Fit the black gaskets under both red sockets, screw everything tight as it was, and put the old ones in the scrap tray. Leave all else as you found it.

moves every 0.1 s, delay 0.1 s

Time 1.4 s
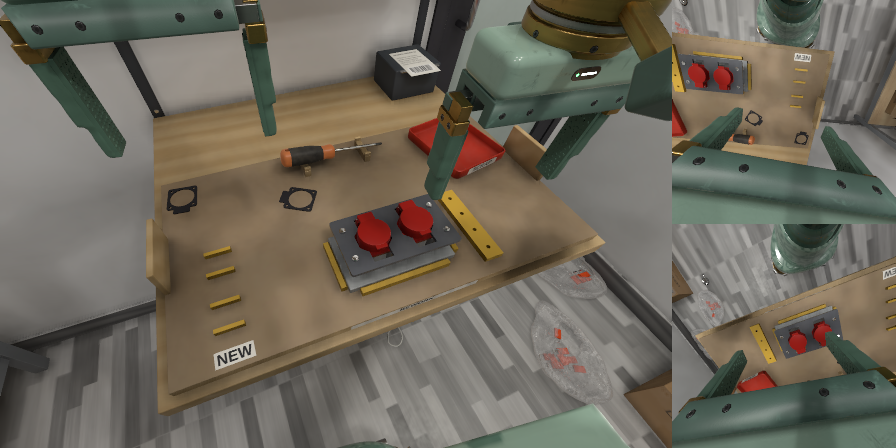C552 R534552306500600500403500478110e603519305 L469538303500600499403500477110e404492270 E487553

hold
B500496501
B502487504
R501500500 B504475508
L503500501 B506463512
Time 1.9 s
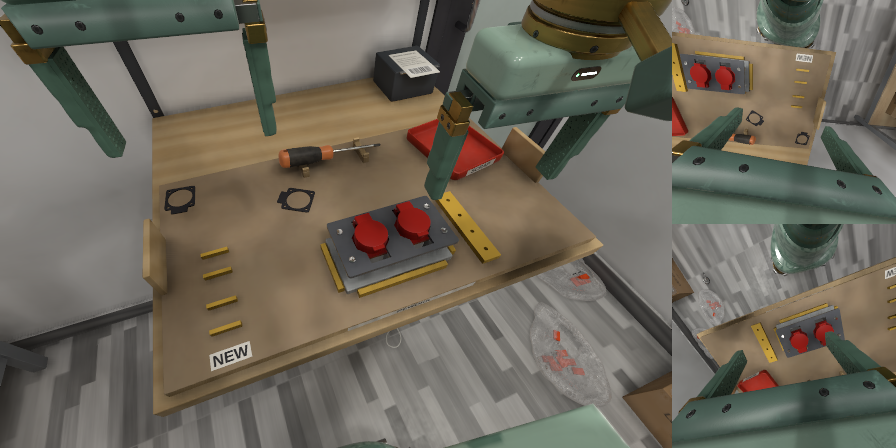C552 R535552306500600500403500478110e604519305 L469538303501600500403501477110e405492271 E487553

B507453516
B508446518
B509443519
B509443519
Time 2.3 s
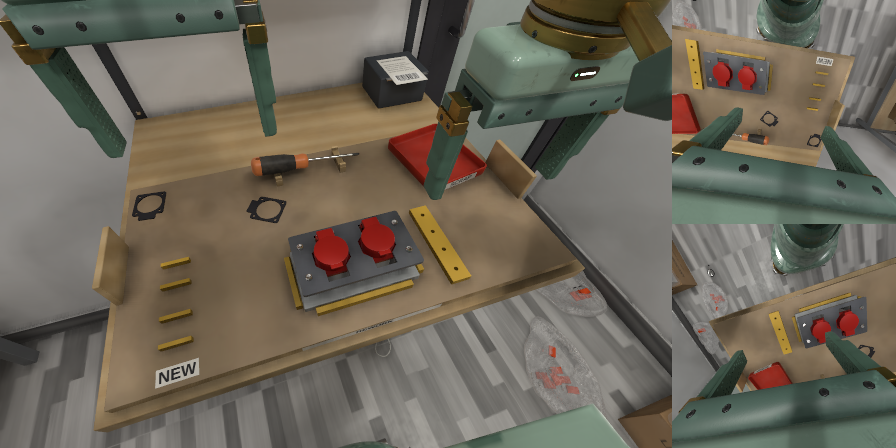C552 R534552306500600500403500478110e603519305 L469538303500600500403500477110e404492271 E487553

B508446517
R499499499 B507452515
B506461513
B504472510
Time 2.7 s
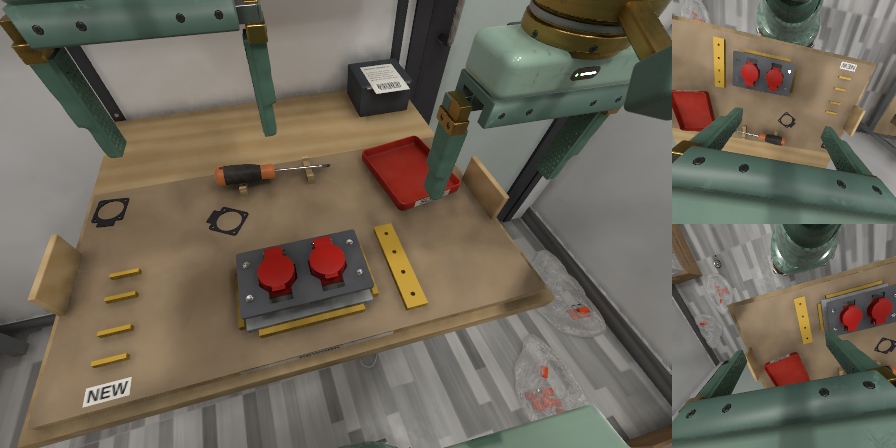C552 R534552306499600500403499478110e601519304 L469538303500600499403500477110e402492270 E487553

B502484505
hold
hold
hold
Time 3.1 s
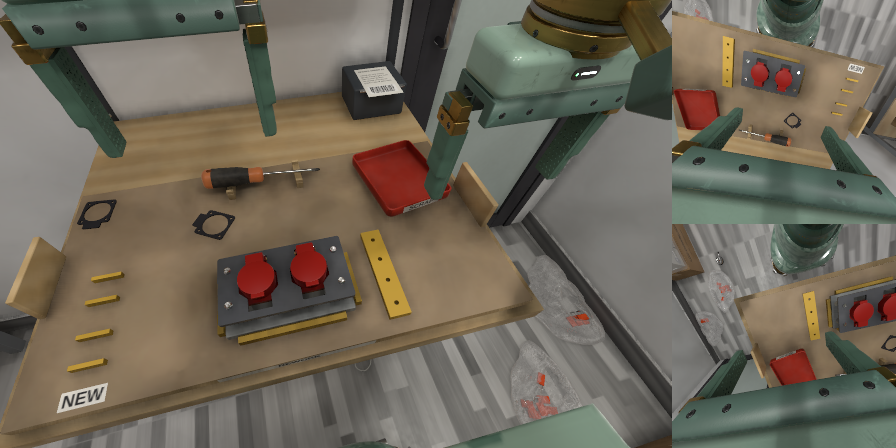C552 R534552306500600500403499478110e603519305 L469539303500600499403500477110e404492271 E487553

hold
hold
hold
hold
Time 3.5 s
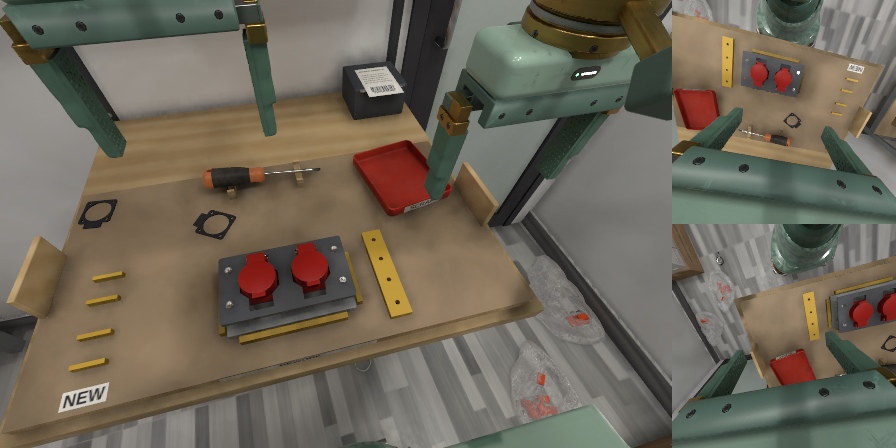C552 R534552306500600500403500478110e603519305 L469539303500600499403500477110e404492270 E487553

hold
L501500499
L503500498499499498500
L506500496498497496500e499501500
L508501494498496494500e497501499
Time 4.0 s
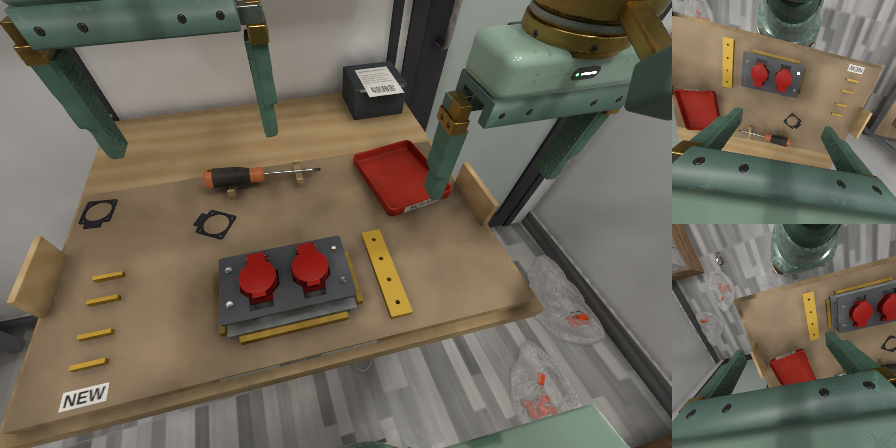C552 R534552306500600500403500478110e603519305 L469539303501600499403501476110e404492271 E487553

L512501492497495492500e496502499
L516500490495493490500e495504500
L519499488493491488500e495504500
L522497486491489486500e493505499
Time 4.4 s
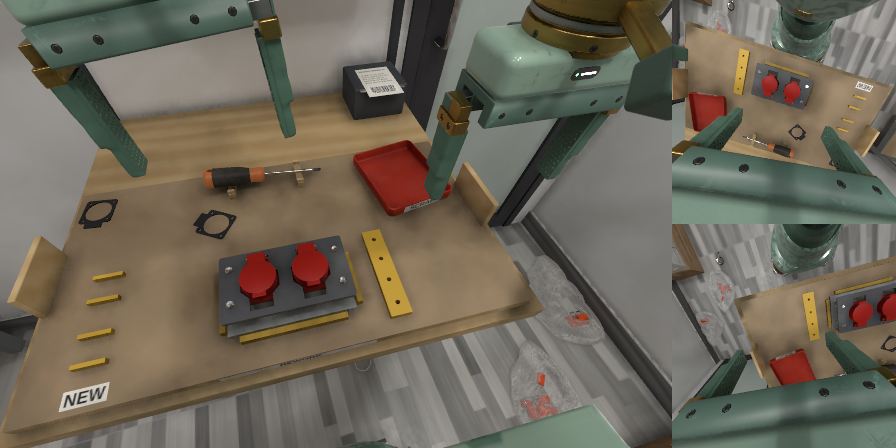C552 R534552306500600500403500478110e603519305 L474539300513599495406510469110e403493271 E487553

L524494483489486484500e492506499
L527491482486484482500e491506498
L530486481483482481500e490507498
L532481481480480480500e490509499
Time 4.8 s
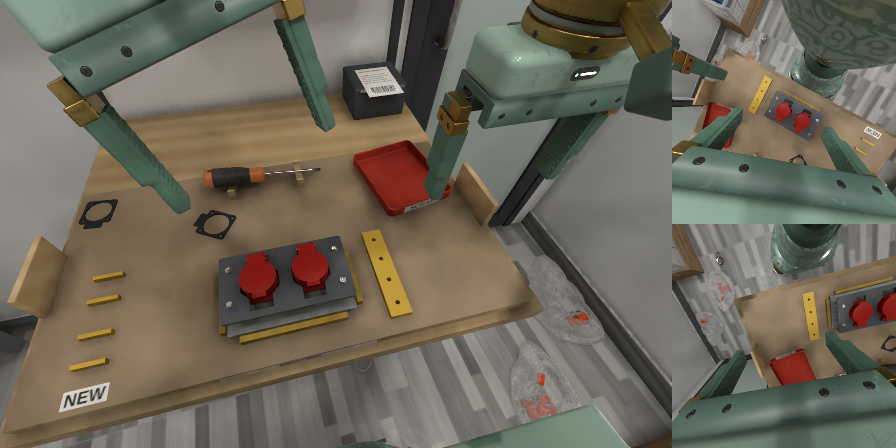C552 R534552306500600500403500478110e603519305 L486536293540590483420525445110e399496270 E487553

L533474482476478479500e490509499
L532467484472476478500e489508497
L530461488468474478500e488510497
L527456493463472478500e488511497
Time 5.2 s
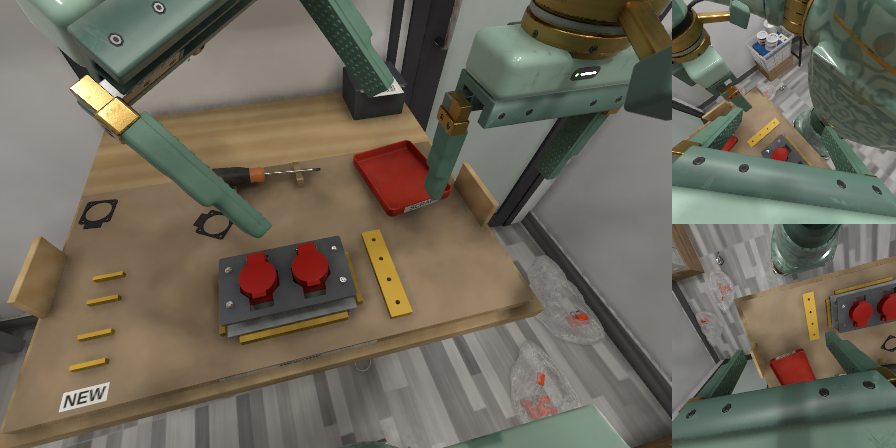C552 R534552306500600500403500478110e603519305 L499525286571565473451518415110e395499269 E487553

L523452500458472478500e487512497
L517450508453472479500e486512496
L510450517449472479500e487512496
L502454526444473479500e486513495
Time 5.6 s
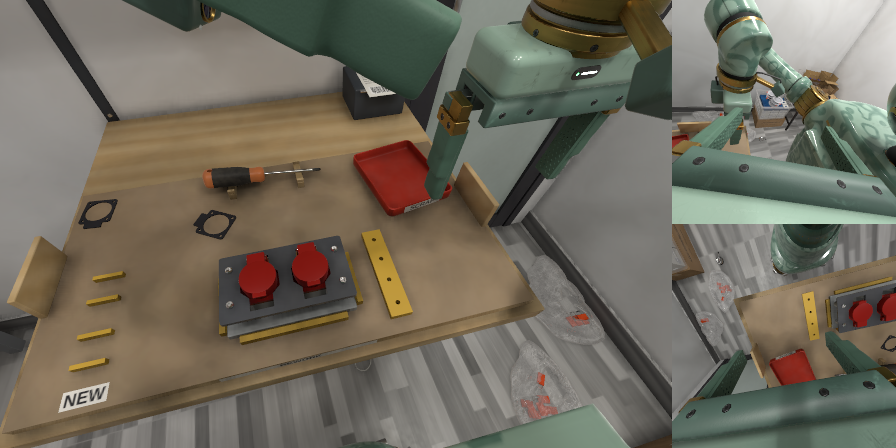C552 R534552306500600500403500478110e603519305 L508505287595524480489467406110e390503267 E487553

L495460534441474479500e487513495
L488470541438474479500
L481482546437475480500
L474496549436475480500
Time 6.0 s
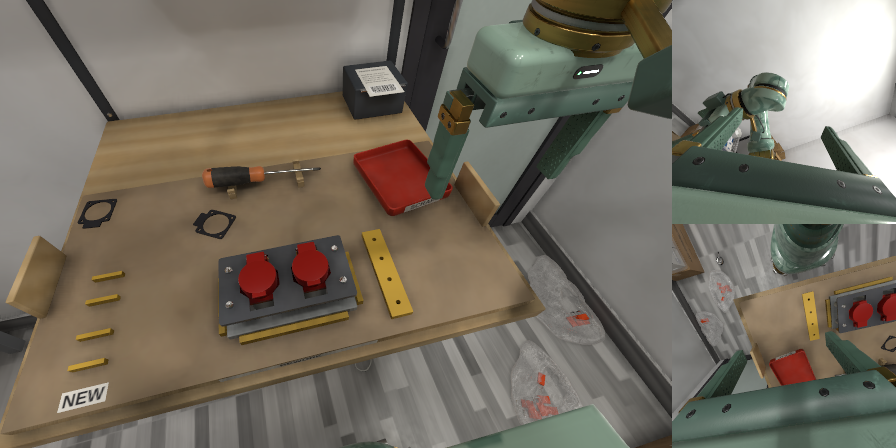C552 R534551305500600500403500478110e603519305 L506490300599493509498412452110e387506265 E487553

L469510548436475479500
L466525543437475480500
L463539535438475481500
L462549524440474482500e489509491
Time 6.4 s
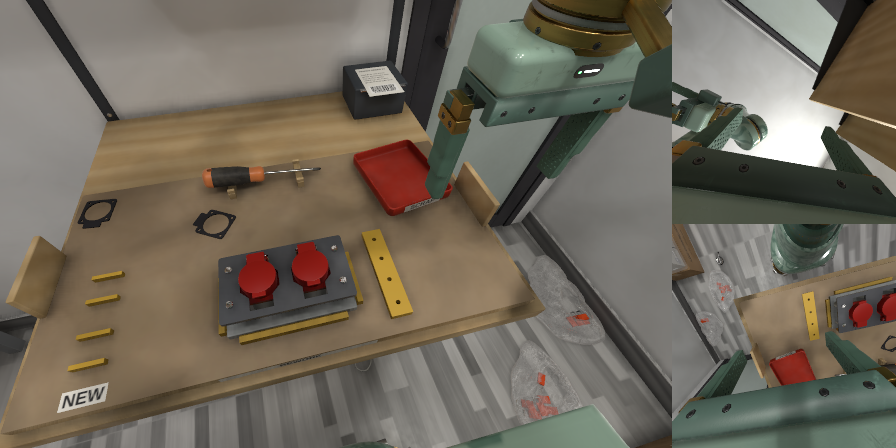C552 R534551306500600500403500478110e603519305 L492496321583497556467417545110e381511261 E487553

Re499499500 L461557512442473485500e491508492
L461563500444473487500e491507492
L462564488447473490500e492506492
L463562478450473493500e492506492
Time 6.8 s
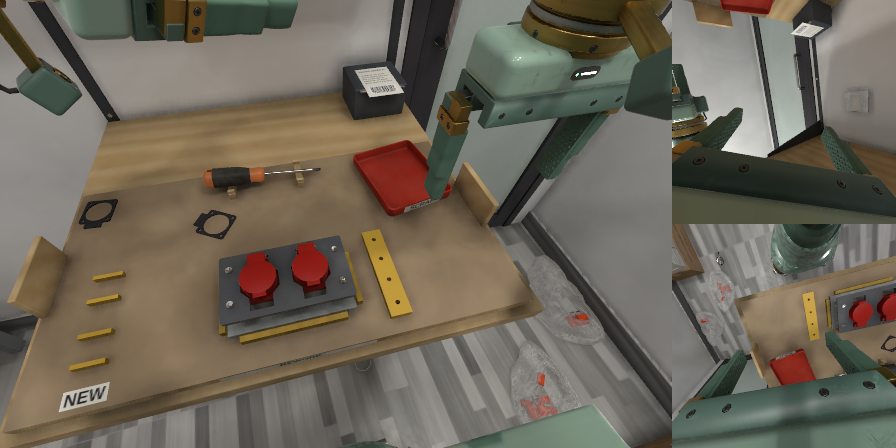C552 R534552306500600500403500478110e603519305 L476521325561535571430481569110e377516258 E487553

L464557469455474496500e493506492
L465552462459475499500e494505492
L466546458462476502500e495506494
L468538456466478505500e496504495
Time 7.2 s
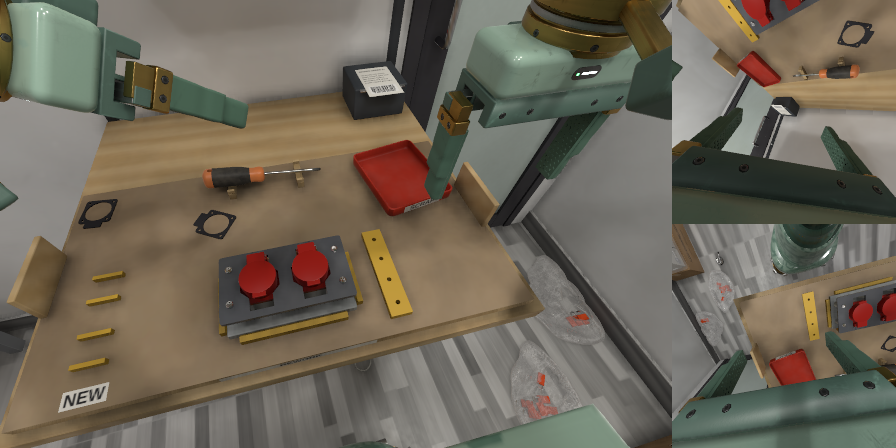C552 R534552306500600500403500478110e603519305 L461544312540574554410522537110e373519254 E487553

L470531456470481507500e495505495
L472525457474483508500e497502495
L473519461478485508500e498502495
L475514464481487509500e496503495
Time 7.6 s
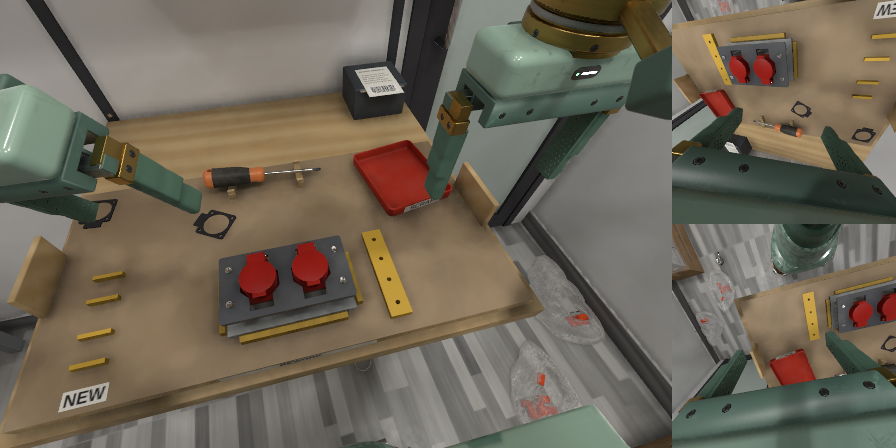C552 R534552306500600500403500478110e603519305 L450556296523592531403523505110e372520252 E487553

L478511468484489508500e498503496
L481508472487491508500e498503497
L484505476489493507500e498502497
L487503481491494506500e498502498
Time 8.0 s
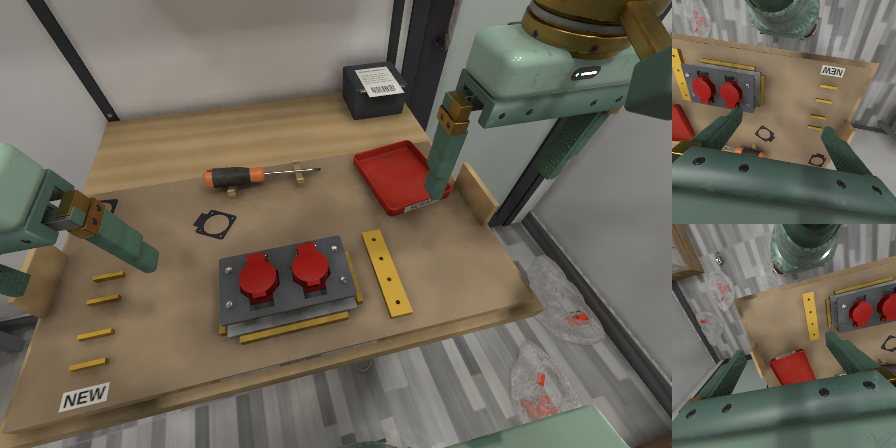C552 R534552306500600500403500478110e603519305 L440561281507599509402509483110e370522249 E487553

L489502485493496505500e500501499
L492502489495497504500e499501499
L495501493497498503500
hold
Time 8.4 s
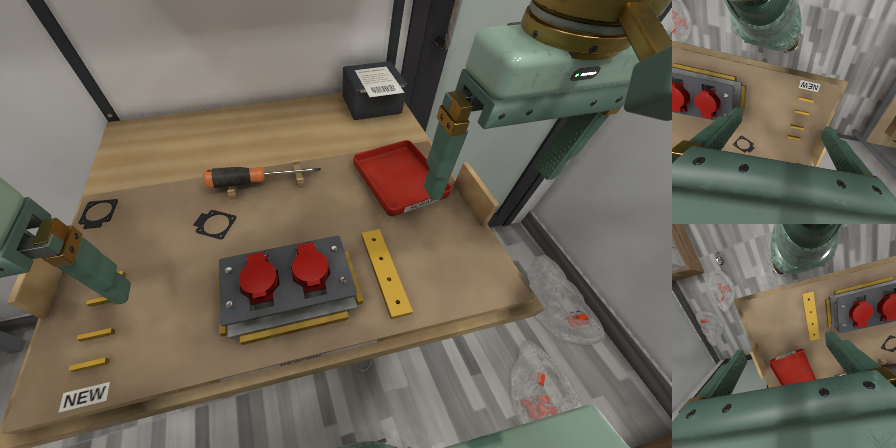C552 R534552306500600500403500478110e603519305 L436562275501600501403501476110e370522248 E487553

hold
hold
hold
R499500499
R498501497499500501500 L500499499
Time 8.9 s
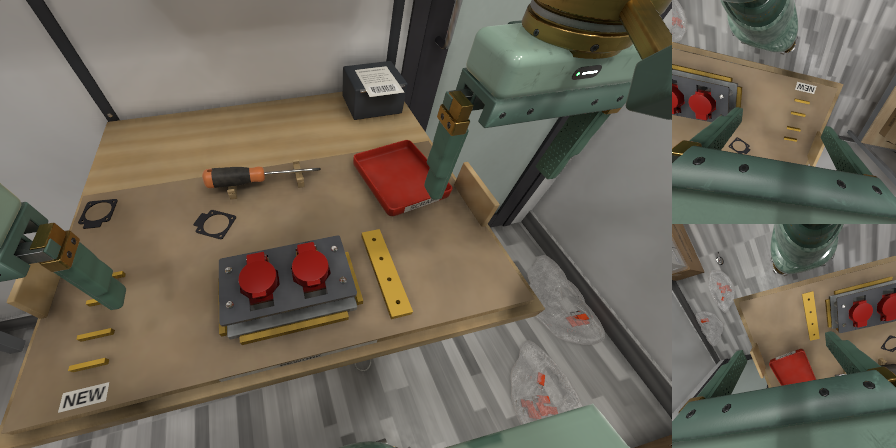C552 R534552306500600500403500478110e603519305 L435562275500600500403500476110e370522248 E487553

R496501494497500502500e500500500
R493502492496500502500e500497500
R491502490495500503500e499496500
R489502488493501504500e500497500
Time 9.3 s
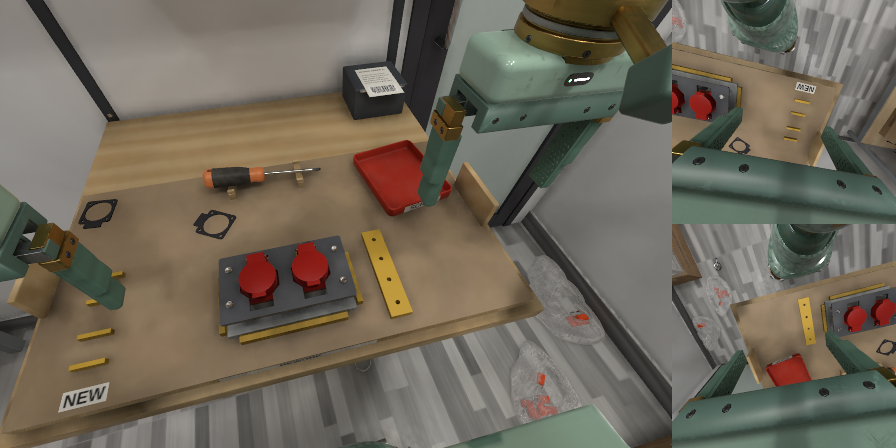C552 R532553303497600496403496478110e603519305 L435562275500600500403500476110e370522248 E487553

R487502485492502505500e499499501
R485502481490502506500e499499501
R482501478488503507500e499498501
R480499475486505507500e498496501
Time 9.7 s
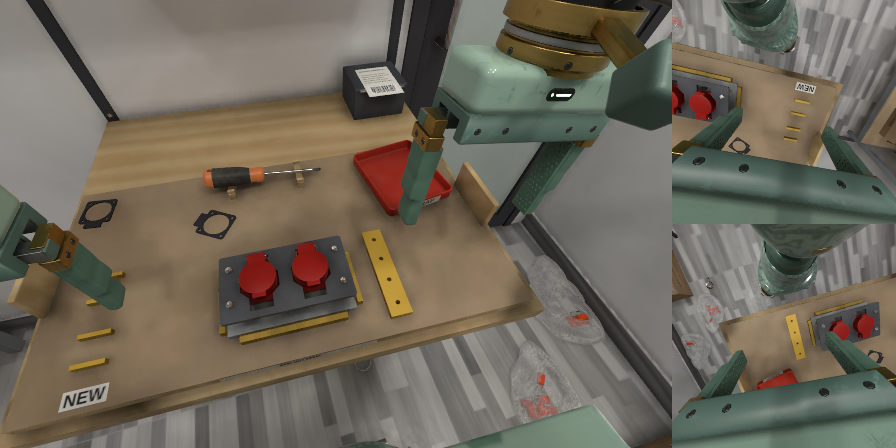C552 R526554296489598483403486481110e602518306 L435562275500600500403500476110e370522248 E487553

R478496472483507507500e497497502
R476493469481509508500e497498502
R474490467478511508500e498498502
R472486467475513507500e497497502
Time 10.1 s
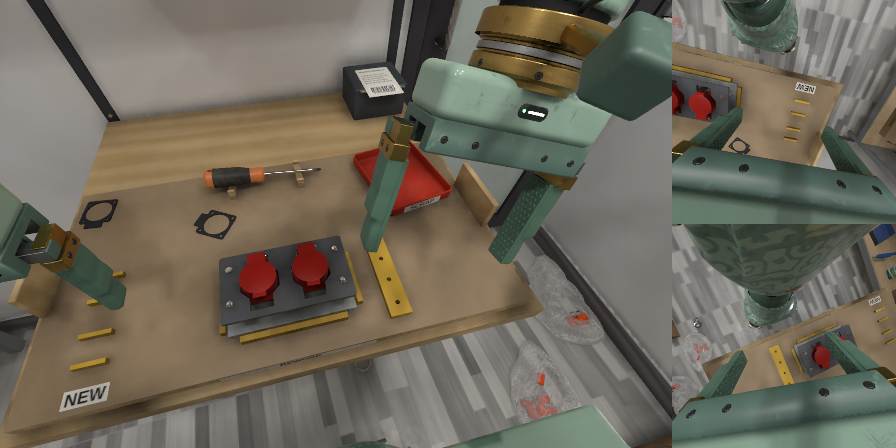C552 R516552285477589461404474497110e601517306 L435562275500600500403500476110e370522248 E487553

R470480468472516506500e497496501 Le499499499
R468475470470520504500e496496500
R466471475467523502500e497496501 L500500500e500499500
R463468481464525500500e496496501 Le501503502
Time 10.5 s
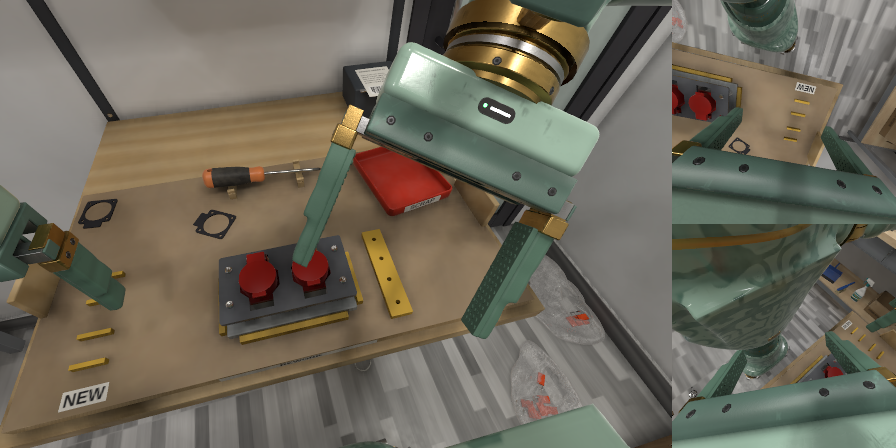C552 R504543271458566437409474533110e599515307 L435562275500600500403500476110e370522248 E487553

R462466490462528498500e496498501
R460466501460530495500e498497501
R459467513458533493500e495497501
R458470526457535491500e495496501
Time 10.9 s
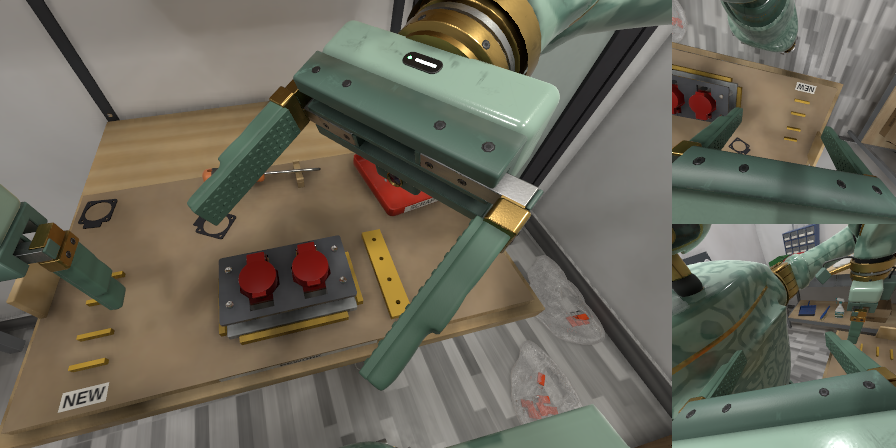C552 R485528270430528434436516575110e596512308 L435562275500600500403500476110e370523248 E487553

R459475538456536491500e494497502
R462482548456537490500
R467489556456538489500
R474496559457537490500
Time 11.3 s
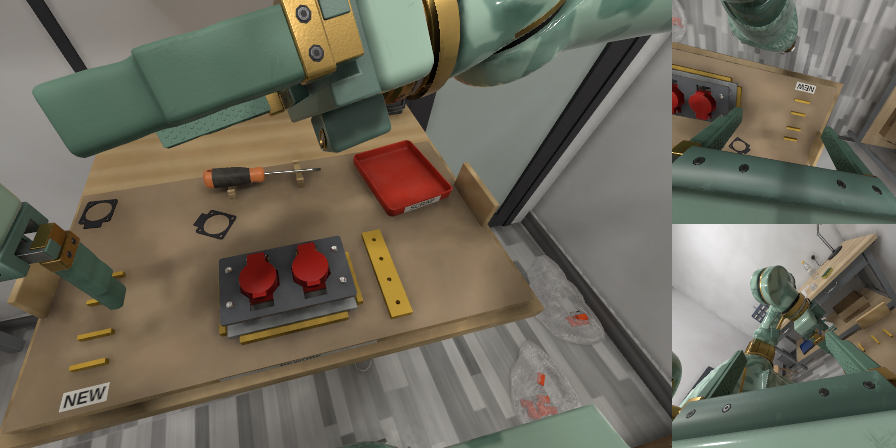C552 R469520289406509468483571568110e593511309 L435562275500600500403500476110e370523249 E487553

R481503560459537490500
R489511559460536490500e490505506
R497518553462534490500e491507506
R504525546463533488500e490509508
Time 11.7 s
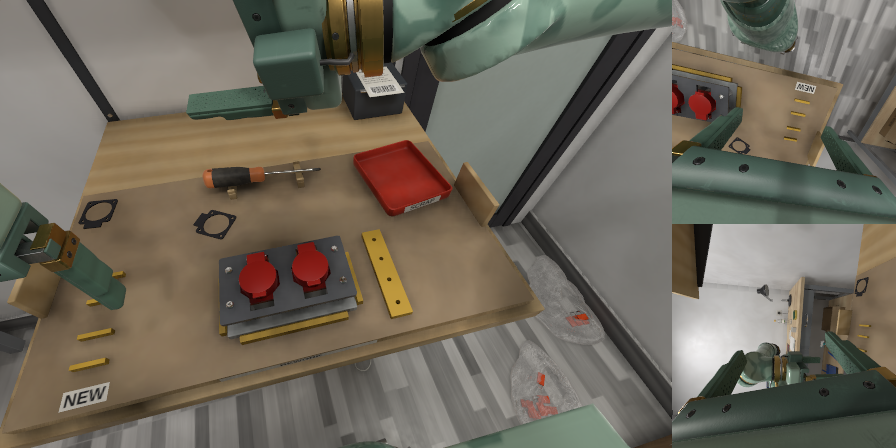C552 R463524313402517511519597516110e589512311 L435562275500600500403500476110e370523249 E487553

R510530538465532487500e490506507
R515534528467530486500e490506507
R520536519469528485500e490505506
R524537512471526484500e490506506
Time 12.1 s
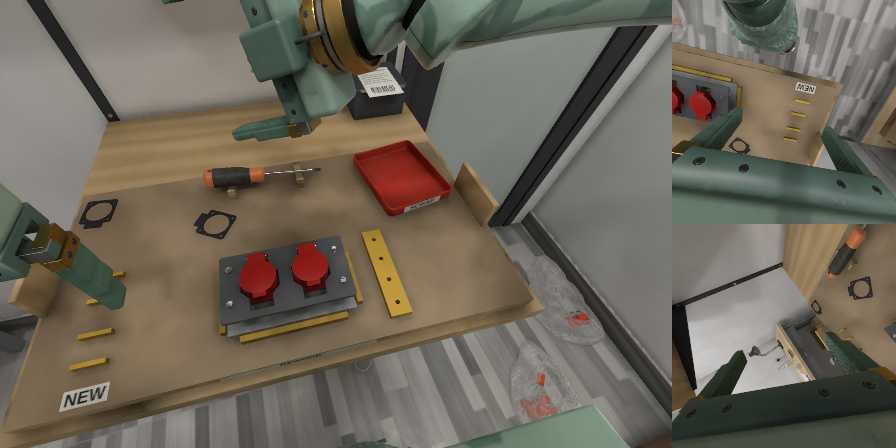C552 R468536325416544533531588464110e586514314 L435562275500600500403500476110e370523249 E487553

R527534504474524484500e490505505
R529531497477521483500e491506505
R529526492479519482500e489504505
R529522489482516483500e490504504
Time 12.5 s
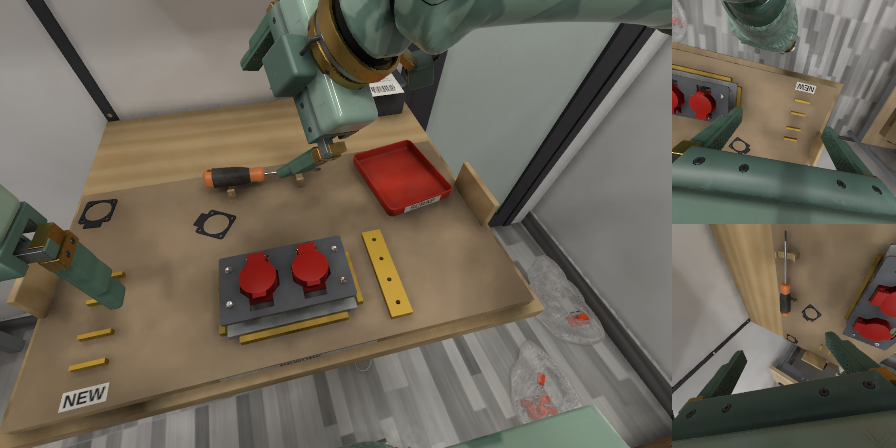C552 R479550326442574535531559426110e583517316 L435562275500600500403500476110e370523248 E487553

R528519488485514483500e491504504
R527514487487511484500e491503503
R525510486489509485500e492503503
R523507488491507486500e492504503
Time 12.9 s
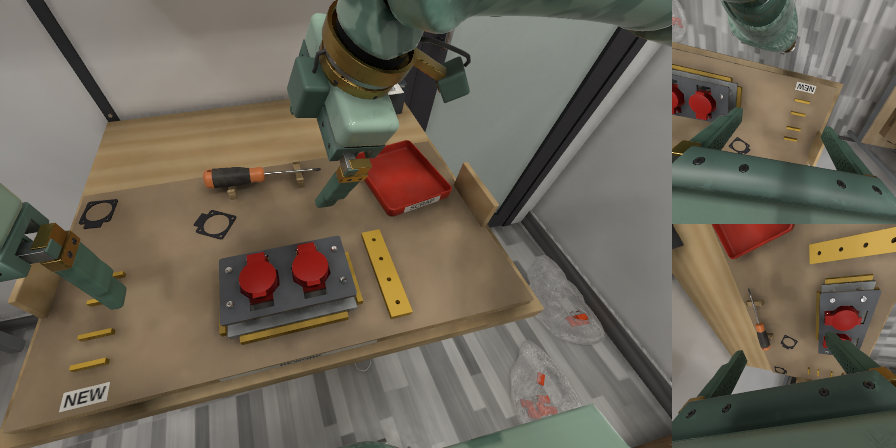C552 R492558321470592525526532409110e579520317 L435562275500600500403500476110e370523249 E487553

R521504489493506487500e493504503
R518502491494504488500e493504503
R515501492495503490500e494502502
R513500494496502492500e496504502
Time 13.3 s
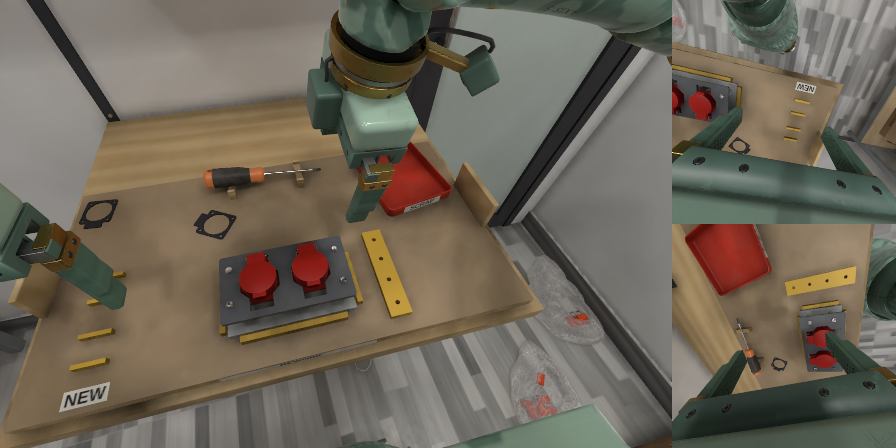C552 R500560317488598517524520405110e576521319 L435562275500600500403500476110e370523249 E487553

R511499495497501494500e497502501
R508499496498501495500e497501501
R506499497499500496500e497501501
R504499497499500497500e498502501
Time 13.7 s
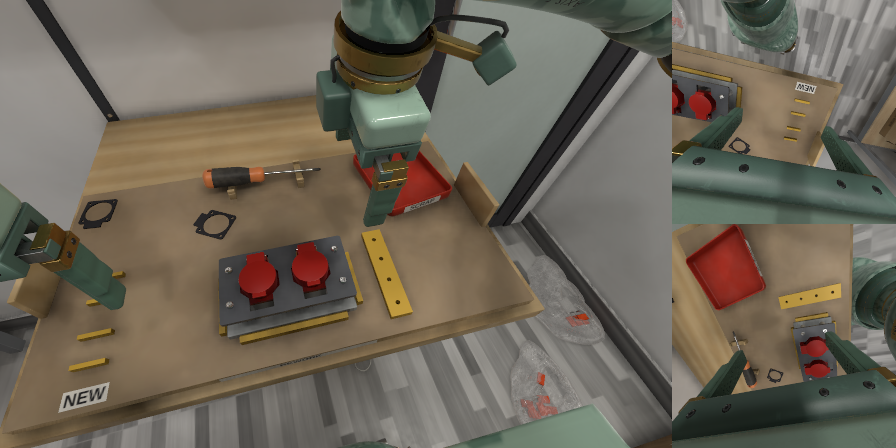C552 R503559315495599514524515404110e576522319 L435562275500600500403500476110e370523248 E487553

Re498499500
hold
hold
R500498500e501494498 L500498499e500496499
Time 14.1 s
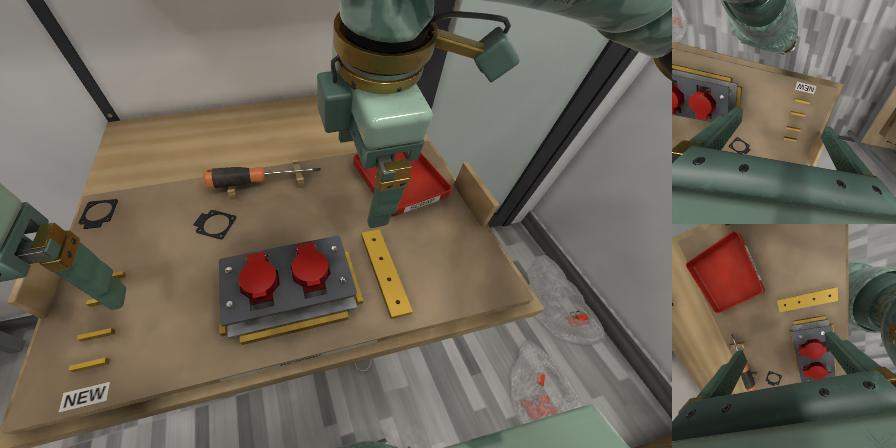C552 R504559315497599514524514404110e575522319 L435562275500600500403500476110e370523249 E487553

R501492499e505476493 L500492499e501481491
R501483498e507459487 L501483498501500500500e501466486
R501475497e506452484 L501475497e503459484
R500473498e504455484 L500473498e504461486
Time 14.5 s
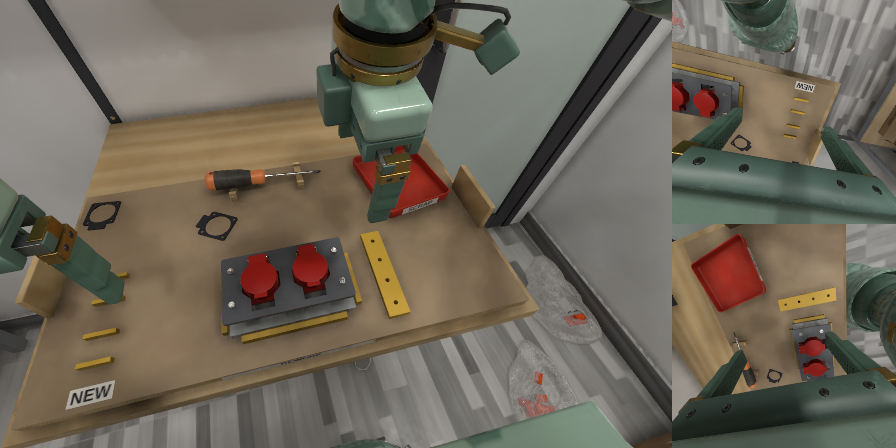C552 R503558317497599514524514404110e577512317 L435561277500600501403500476110e370516246 E487553

R500478500e502466488 L500478500e503470490
R500481501e501472490 L500481501e503474492
R500484500e501476492 L500484500e503477493
R500484500e501476492 L500484500e503476493
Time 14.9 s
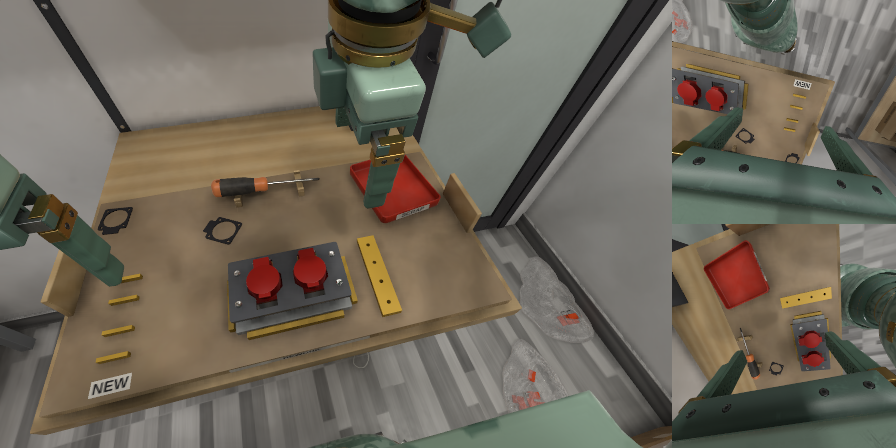C552 R503557320497599514524514404110e577508316 L434560280500600501403500476110e370513246 E487553

R500487500e500478493 L500487500e503477494
R500495501e500485496 L499494501500500500500e502484496
hold
hold
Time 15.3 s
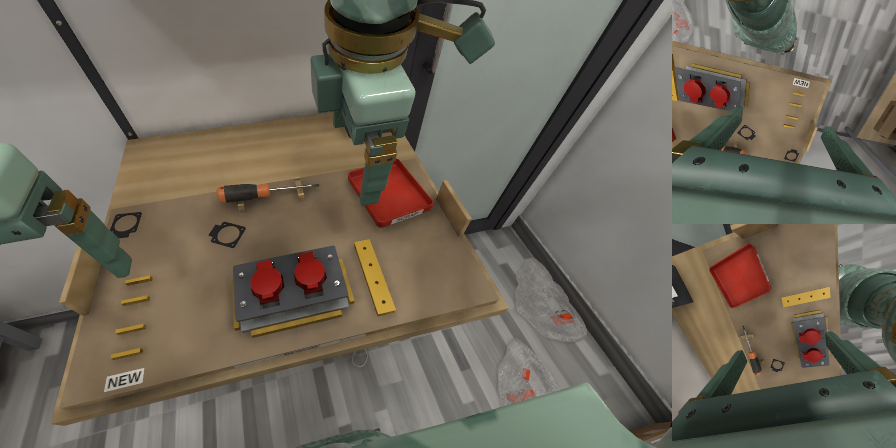C552 R502560323497599514524514404110e576507316 L433563283500600500403500476110e371511246 E487553

hold
L501499499500500500500
L501499499 E503499
E518496
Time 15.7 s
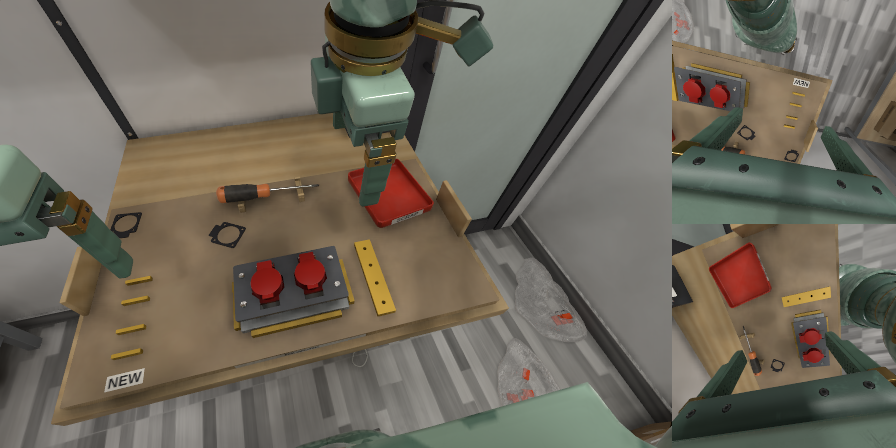C552 R502560323496599514524514404110e576506316 L434563283500600500403500476110e371511247 E487553

E539492
E553489
E547490
hold
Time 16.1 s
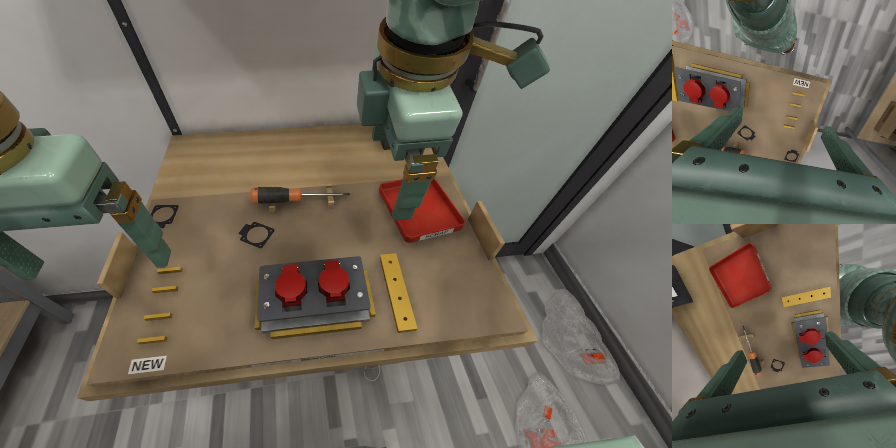C550 R518561320499599514507514401110e590507300 L443563293500600500400500494110e375511268 E497551

hold
hold
hold
hold
hold
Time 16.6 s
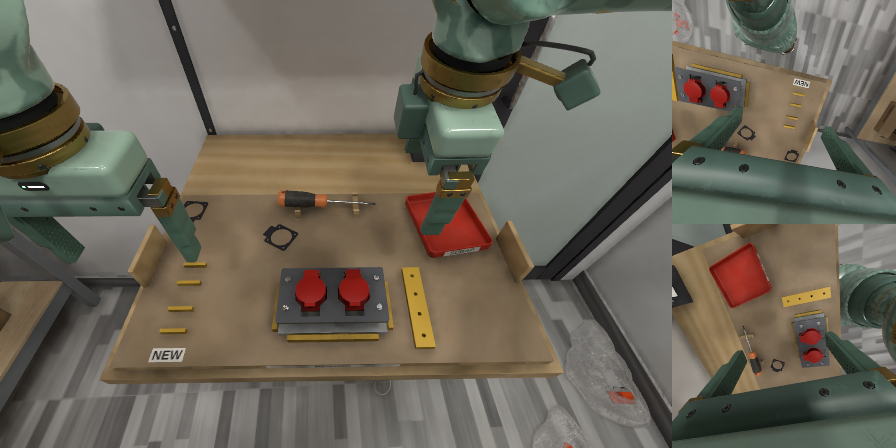C549 R522561319500599514502514401110e593507295 L446564295500600500400500498110e377512274 E500550

R499499501500500500479 L500498501500500499493
R495500509 L502495508500500494500
R489501519500500500460 L504490517500500488488
R483505530500500500473 L506485528500500482500
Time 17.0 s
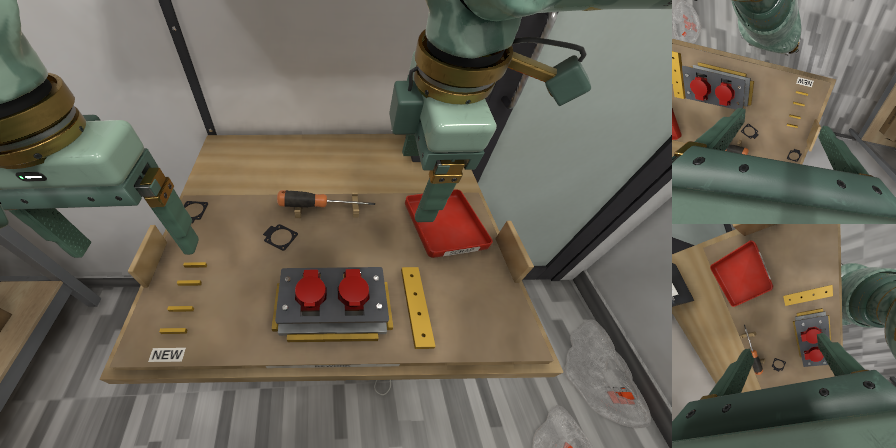C549 R520561322500599514502514401074e591507296 L447562298506600500400506498092e376513273 E500550

R480510537500500500488 L508481536500500476487
R480519537 L510478540501500473500
R481527535 L510476541501500473488
R482533533 L510476540501500473500
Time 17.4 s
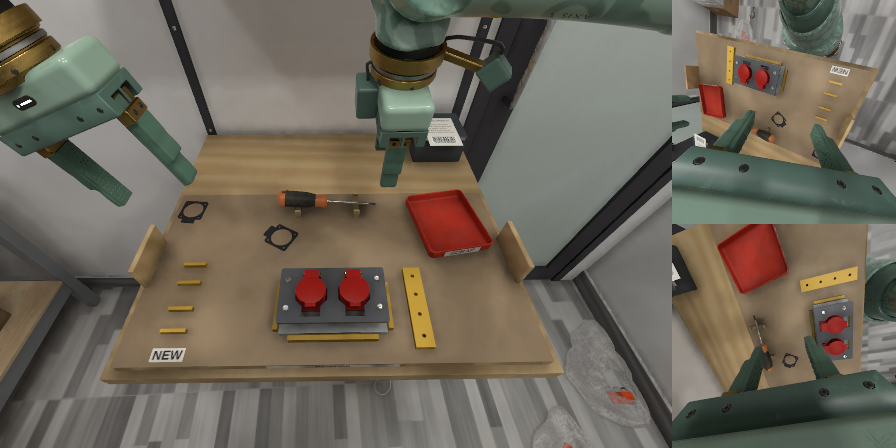C549 R512567336500599513502513401056e582512302 L450554313539592500408539499067e372520271 E500550

R483536532 L509477538501500474494
R483537531 L507481531501499479500
R483537530 L505486522501499485500
R483536530 L503491511501500492500
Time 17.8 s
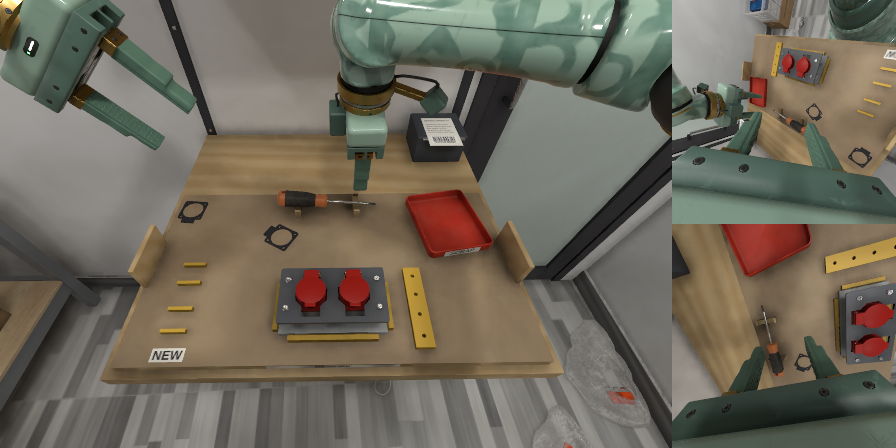C550 R505582350500599513502513401056e570524308 L453545327567574501426567499060e373525273 E500550

R484534529
R487527523501501500500
R491520516 L501500499
R495510509
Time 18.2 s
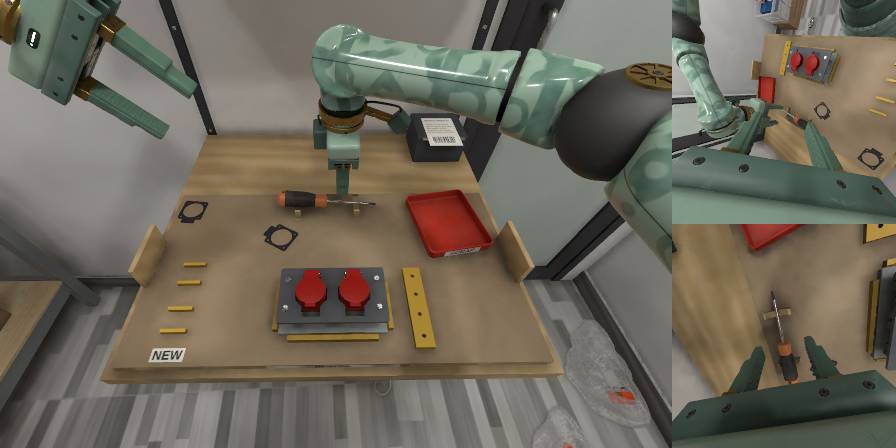C550 R499596361501599513501513401056e556537310 L454544329570571501429570499060e373527274 E500550

hold
hold
hold
R500500500
